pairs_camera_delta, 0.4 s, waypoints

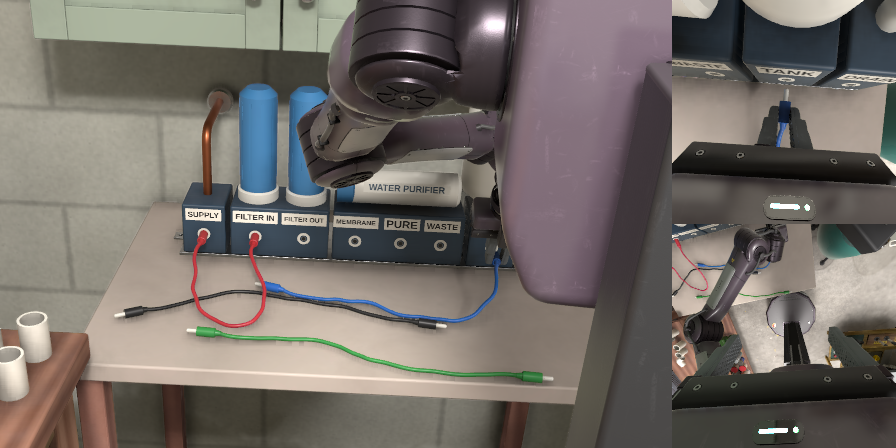R 288 -324 906, -4 90 44, 99 10 -10, 110. L 265 52 1346, -3 62 78, 100 5 -1, 13. Base. Camera 686, 4 -90 -44

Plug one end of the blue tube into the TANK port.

R: position x=+0 y=+0 z=+0 rotation rx=-0.1 ry=+0.0 rz=+0.0 | L: position x=+0 y=+0 z=+2 rotation rx=+0.0 ry=-1.0 rz=-0.4 grip=-12 | base forward=+0 left=+0 turn_left=+0.0
